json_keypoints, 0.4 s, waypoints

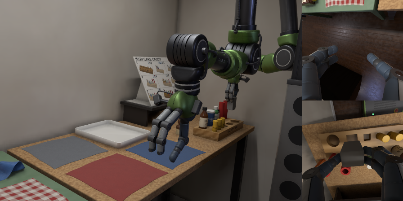R 285 -401 987, -1 0 -100, 3 100 0, 39, tips 0 -28 145, 12 28 147, -12 28 146. L 93 553 1002, 2 52 -86, -3 -86 -52, 60, tips 0 39 145, 12 -38 146, -12 -38 146. Base. Camera -210 1039 1226, 58 -79 -19, -80 -60 6
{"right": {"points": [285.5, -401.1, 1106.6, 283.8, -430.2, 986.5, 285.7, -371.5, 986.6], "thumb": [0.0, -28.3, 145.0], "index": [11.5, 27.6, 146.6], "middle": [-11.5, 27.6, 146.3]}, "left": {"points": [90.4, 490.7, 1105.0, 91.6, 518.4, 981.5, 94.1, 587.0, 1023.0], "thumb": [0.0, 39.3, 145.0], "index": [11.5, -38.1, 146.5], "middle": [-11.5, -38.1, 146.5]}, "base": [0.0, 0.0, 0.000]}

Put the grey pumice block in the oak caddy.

{"right": {"points": [283.6, -401.4, 1041.1, 282.2, -423.8, 921.2, 283.6, -379.5, 921.1], "thumb": [0.0, -16.3, 142.0], "index": [11.5, 17.2, 144.1], "middle": [-11.5, 16.8, 143.5]}, "left": {"points": [90.9, 490.5, 1105.1, 92.0, 518.0, 981.5, 94.5, 587.0, 1023.2], "thumb": [0.0, 39.5, 145.0], "index": [11.5, -37.9, 146.5], "middle": [-11.5, -37.9, 146.5]}}
